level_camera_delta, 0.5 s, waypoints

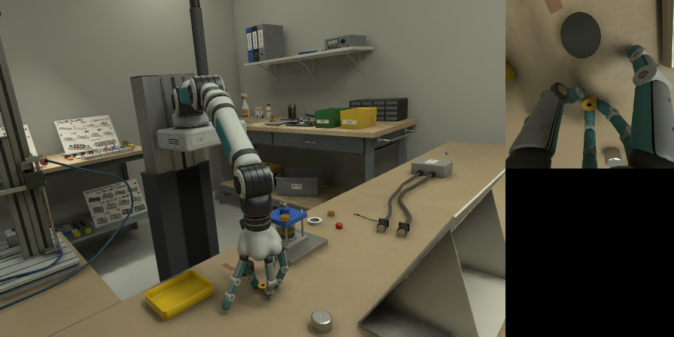R -13 450 668, 0 100 0, 84 0 -55, 24, tips 0 -21 146, 89 -29 145, 12 16 146, -12 17 146, -100 -33 140. Camera 465, -2 25 97, 100 8 0

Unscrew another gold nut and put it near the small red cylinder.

R501478501500503500509t500496500i507497496m502504500r497503500l495499497
